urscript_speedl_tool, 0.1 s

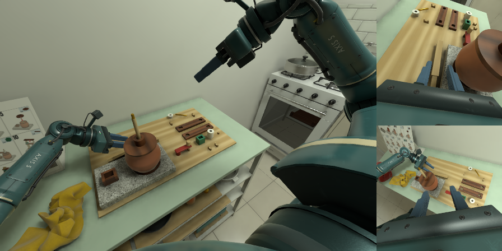R 40 129 377, -65 71 27, 38 0 92, 50. L -254 428 427, 64 62 45, 58 -1 -82, 36. Base. Head -32 39. Camera 519, 0 63 78, 100 0 0

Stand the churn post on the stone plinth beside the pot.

speedl(in_tool([0.000, 0.000, 0.000, 0.00, 0.00, 0.00]), a=5) # right
rq_move(139) # right
speedl(in_tool([-0.032, -0.006, 0.049, 0.04, -0.03, 0.00]), a=5) # left
rq_move(195) # left
set_base([0.000, 0.000, 0.00])
set_head([0.00, 0.00])
